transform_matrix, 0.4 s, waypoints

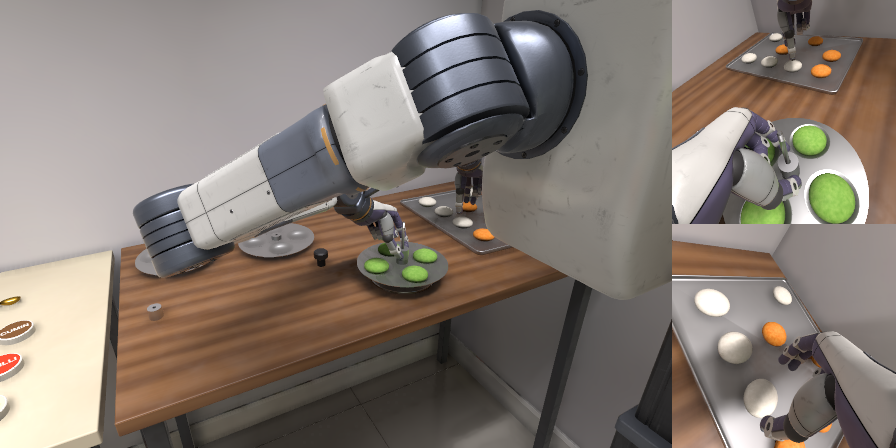R 562 -276 70, 0 0 -100, 49 -87 0, 66, tips 15 6 124, 24 87 125, 6 88 125, -10 40 66, -22 39 59. L 433 14 68, -32 -33 -89, -70 72 -1, 18, tips 15 -25 124, 17 -70 126, 6 -45 63, -10 -43 57, -22 -41 52. Base. Camera -208 463 484, 83 -38 -42, -43 -90 -3
right matrix: 0.873 0.487 0.003 0.562 0.487 -0.873 -0.001 -0.276 0.002 0.003 -1.000 0.070; gripper: 0.066; thumb: 0.015 0.006 0.124; index: 0.024 0.087 0.125; middle: 0.006 0.088 0.125; ring: -0.010 0.040 0.066; little: -0.022 0.039 0.059
left matrix: -0.640 -0.698 -0.323 0.433 -0.616 0.716 -0.328 0.014 0.460 -0.011 -0.888 0.068; gripper: 0.018; thumb: 0.015 -0.025 0.124; index: 0.017 -0.070 0.126; middle: 0.006 -0.045 0.063; ring: -0.010 -0.043 0.057; little: -0.022 -0.041 0.052
base: 0.000 0.000 0.000

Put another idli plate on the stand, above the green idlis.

right index: 0.024 0.088 0.125; little: -0.021 0.039 0.059
left matrix: -0.640 -0.698 -0.323 0.439 -0.616 0.716 -0.328 0.019 0.460 -0.011 -0.888 0.077; gripper: 0.023; thumb: 0.015 -0.020 0.124; index: 0.015 -0.073 0.125; middle: 0.006 -0.043 0.073; ring: -0.010 -0.040 0.062; little: -0.022 -0.040 0.057
